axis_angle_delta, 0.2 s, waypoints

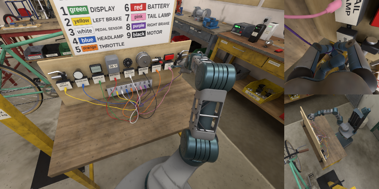R 575 -525 191, 61 -48 -63, 6 -77 64, 2, tips 0 -10 157, 23 0 157, 0 11 156, 23 0 98. Base. Head -27 43. Camera 13 125 671, 64 -34 -69, -46 -89 0

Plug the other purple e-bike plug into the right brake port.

position: 0.3 -0.1 0.0; rotation: 0.06 -0.77 0.63 0.1; gripper: 0.0; thumb: 0.0 0.3 -0.1; index: 0.1 0.0 0.0; middle: 0.0 -0.3 -0.1; ring: 0.0 0.0 0.0
base: 0.0 0.0 0.0
head: 0.2 0.0
